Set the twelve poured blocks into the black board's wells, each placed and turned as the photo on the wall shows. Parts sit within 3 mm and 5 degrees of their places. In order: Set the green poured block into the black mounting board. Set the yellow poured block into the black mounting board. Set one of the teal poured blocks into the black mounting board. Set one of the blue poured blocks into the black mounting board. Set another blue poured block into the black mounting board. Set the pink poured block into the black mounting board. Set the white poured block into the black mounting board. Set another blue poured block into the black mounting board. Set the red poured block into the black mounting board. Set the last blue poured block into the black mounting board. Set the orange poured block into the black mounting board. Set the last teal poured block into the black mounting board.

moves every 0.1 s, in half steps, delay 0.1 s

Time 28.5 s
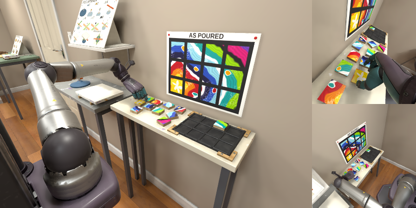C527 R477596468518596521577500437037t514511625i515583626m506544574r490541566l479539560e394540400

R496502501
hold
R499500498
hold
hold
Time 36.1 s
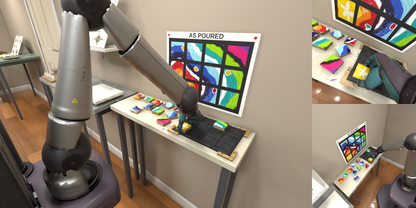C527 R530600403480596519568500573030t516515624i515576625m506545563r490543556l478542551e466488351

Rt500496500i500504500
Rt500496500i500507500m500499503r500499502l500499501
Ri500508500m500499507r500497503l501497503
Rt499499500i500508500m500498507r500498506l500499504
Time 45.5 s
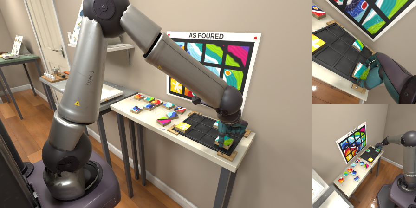C527 R563597373500600500567500574029t516516624i515576626m506545563r490543556l478542551e477492350

R499514498
hold
R499502498
hold
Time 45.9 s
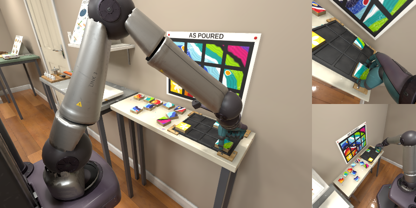C527 R563600373500600500567500574029t516516624i515576626m506545563r490543556l478542551e479493350

hold
hold
Rt500507499i500493499
Rt499500500i500499500
Rt500498500i500502500
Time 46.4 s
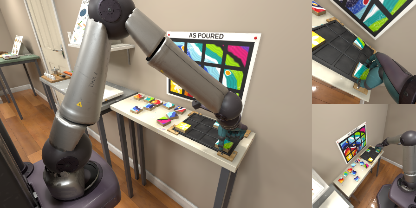C527 R564600373500600500567500574030t516515624i515576626m506545563r490543556l478542551e479493350

Rt500496500i500504500
R498500499t500495500i500506500m500499503r500499502l500499501
Rt500497500m500499506r500498506l501498505
Rt499499500i500502500m500498507r500498506l500499503
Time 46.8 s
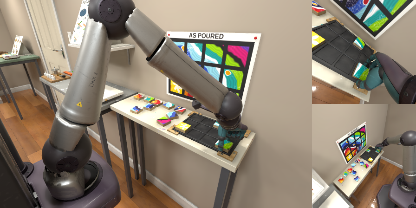C527 R564600373500600500567500574037t516511624i515582626m506544565r490542557l478541552e479493350

Rm500500506r501497504l501498503
R500494500m500500505r500500504l501498503
R500490500
R498482499r500501503
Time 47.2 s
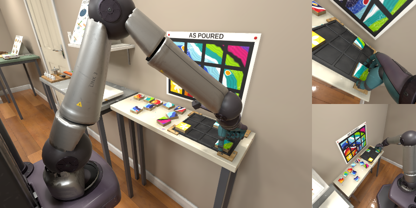C527 R564600373500600500567500574037t515510624i515583626m506544573r490540564l479538557e479493350

R498474499l500500502
R492470502500504500500
R484468511500514500500
R469468523500524500500l500501501
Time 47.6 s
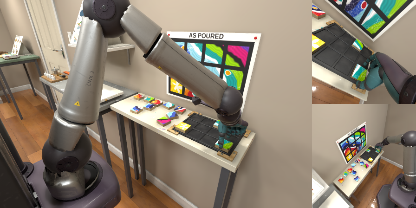C527 R563595373500600500569500573037t515511624i515583626m506544574r490540566l479538559e475491350

R451468539500532500500
R436474552500536500500
R424482561500538500500
R419488567500536500500
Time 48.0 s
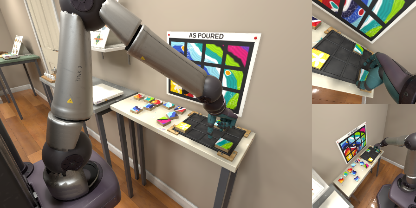C527 R555591380500600500580500560037t515511624i515583626m506544574r490540566l478539560e466488350

R421494564500534500500
R424496563500532500500e432492515
R428498560500530500500e437496518
R430500560502530499500e438500524
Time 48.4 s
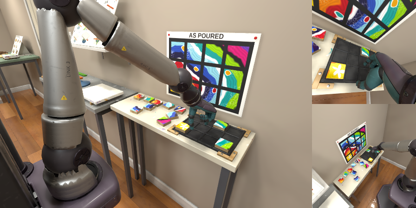C527 R541590391500600500591500542037t515511624i515583626m506544574r490540566l478539560e452486352

R429500558502528499500e436506531
R424500563500530500500e431510536
R416500570500534500500e421516545
R409498576500538500500
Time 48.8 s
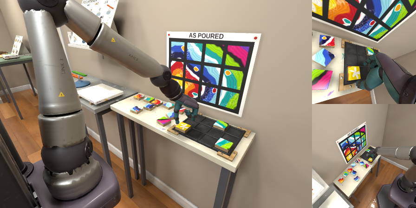C527 R529590401500600500596500526037t515511624i515583626m506544574r490540566l478539560e441486357

R402496580500540500500
R401496582500542500500
R399498583500542500500
R399500583500542500500
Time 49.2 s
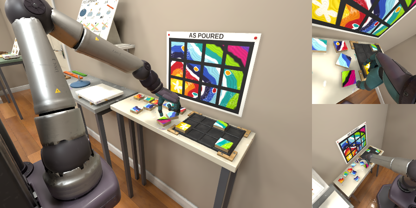C527 R513590415500600500600500503037t515511624i515583626m506544574r490540566l478539560e425491366

R399500583500540500500
R399502583501540502500
R400504581501540502500
R402510580501540502500
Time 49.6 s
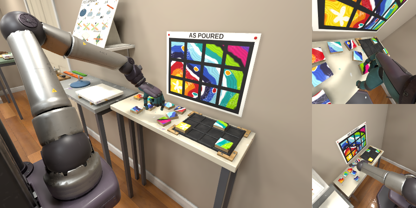C527 R496590430501600500598499478037t515511624i515583626m506544574r490540566l478539560e411501376

R406514577501540502500
R416520570501540502500
R429524558501540502500
R446524545501536502500
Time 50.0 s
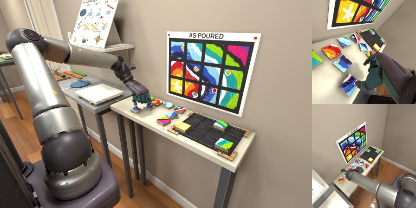C527 R479593444501600500588499453037t515511624i515583626m506544574r490540566l478539560e402514387

R461522530501528502500
R474516520501518502500
hold
R495504504501504502500
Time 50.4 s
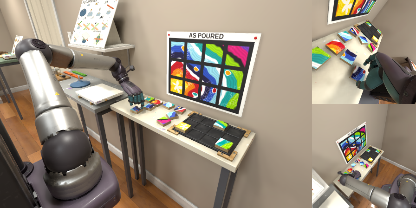C527 R473596449501600500581500442037t515511624i515583626m506544574r490540566l478539560e401519392

hold
R499500498
R499500498500500500500
hold
hold
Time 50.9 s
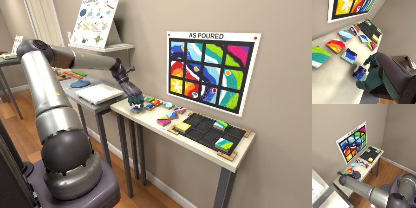C527 R473597449500600500581500441037t515511624i515583626m506544574r490540566l478539560e402520392

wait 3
R501498496
hold
hold
R501498498
hold
hold
R501510496
R501520496
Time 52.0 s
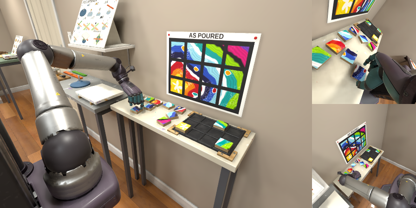C527 R473597449500600500581500441037t515511624i515583626m506544574r490540566l478539560e402520392

R501526496
R501522498
hold
hold
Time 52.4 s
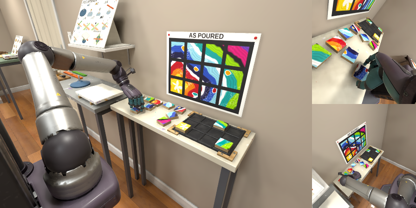C527 R473601448500600500581500441037t515511624i515583626m506544574r490540566l478539560e401521393

R499500496
hold
hold
hold
Rt500505500i500495500
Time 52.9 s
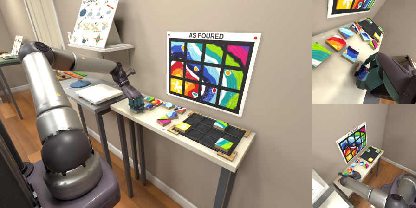C527 R473601448500600500581500441037t515511624i515583626m506544574r490540566l478539560e401521393

hold
Ri500495500
Rt500504500i500495500
Rt500499500i500499500
Rt501504499i501495499l500500499
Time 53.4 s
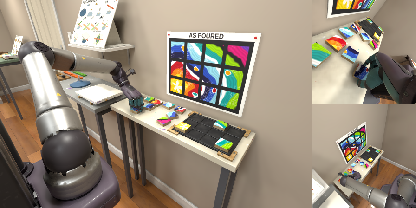C527 R473601448500600500581500441031t515514625i515577626m506544574r490540566l478539560e401521393

Rt501510499i501490499m500500497r500500497l501500497
Rt501514498i501488498
R499496498m500500497r500500497l501501497
R499488498t500514498i501486498m500500497r500500497l501500498
R501478498m500500497r500500497l500500498
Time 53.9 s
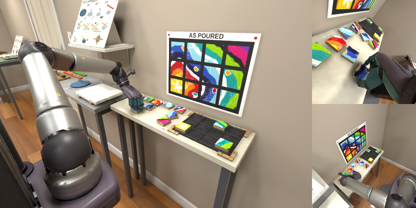C527 R473601448500600500581500441029t515516624i515576625m506544570r490540562l479540556e401521393

R501470498m500500497r500500497l500500498
R506464492500494500500
R515462485500484500500t501514498m500500497r500501497l500501498
R531462470500472500500
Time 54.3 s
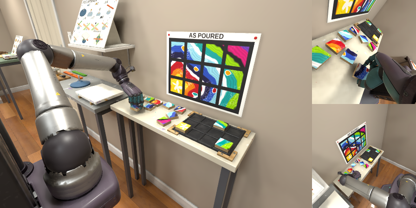C527 R474596448500600500582500443029t515516624i515576626m507544567r490540559l479540554e402519392

R549466455500462500500m500500497l500501498
R570472438500456500500m500501498r499501499
R585478426500452500500
R595488419499452498500
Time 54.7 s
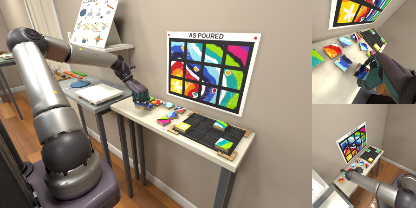C527 R483591441500600500592500462029t515516624i515576626m507544563r490542557l478541552e404511384

R602494413499452498500m500501499r500501499l500501499
R605498410499452498500
R607498407502450499500
R607498407502450499500
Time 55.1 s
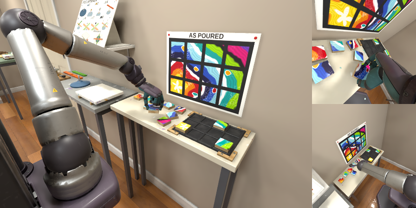C527 R500590426500600499599500490029t515516624i515576626m506545562r490542556l478542551e412499374

R607498407502452499500
R604500412499454498500
R595500419499458498500e595466440
R587498425502460499500e587474446
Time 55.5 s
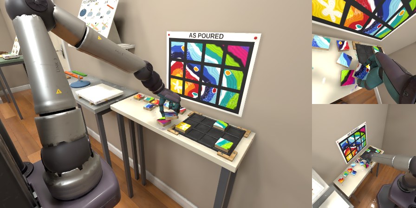C527 R520590410499600499598501522029t515516624i515576626m506545562r490542556l478542551e433488361

R577498434502464499500e574482452
R568498441501470498500e566488460
R562500447499472498500e560494464
R560500447499472498500e558496469
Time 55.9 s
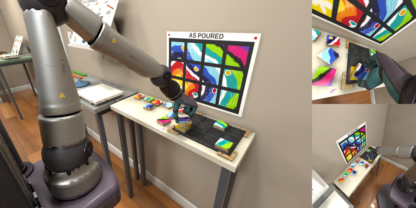C527 R532590400499600500592501540029t515516624i515576626m506545562r490542556l478542551e445486353

R560504447499472498500e557500475
R560506447502470499500e557502482
R558508448502468499500e557506490
R558510448502464499500
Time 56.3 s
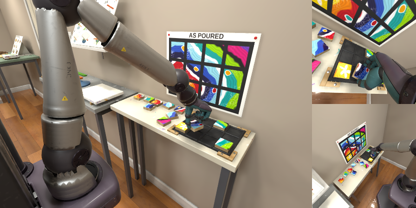C527 R541591392499600500585501553029t515516624i515576626m506545562r490542556l478542551e453486351

R558512450501460498500
R549514459501464498500
R535512469501472498500
R520508482500482500500
